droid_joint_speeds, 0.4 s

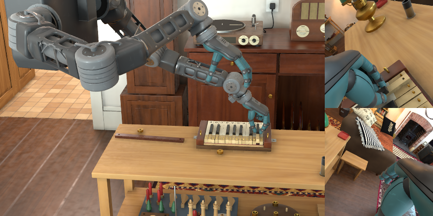R joints 82 31 -75 101 -129 87 -113, 587 -60 465, 0 0 -100, 100 0 0, 96, tips 15 -12 123, 21 106 124, 4 106 125, -13 107 122. L joints 17 34 -18 61 33 -38 8, 586 460 63, 0 1 -100, -99 -14 0, 7, tips 14 -35 124, 23 -57 126, 6 -56 125, -10 -43 56. Torso joints 515. Base. Camera 947 -1532 1019, -33 86 -39, 94 35 -4

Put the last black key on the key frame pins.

[0.00, 0.00, 0.00, 0.00, 0.00, 0.00, 0.00, 0.00, 0.000, 0.000, 0.000, 0.000, 0.000, 0.000, 0.000, 0.000, 0.000, 0.000, 0.000, 0.000, 0.01, -0.01, 0.00, -0.06, 0.09, 0.06, -0.07, 1.00, -0.001, 0.028, 0.006, 0.002, -0.011, 0.002, 0.001, -0.018, 0.008, 0.000, 0.000, 0.000, 0.000, 0.000, 0.000, 0.000]
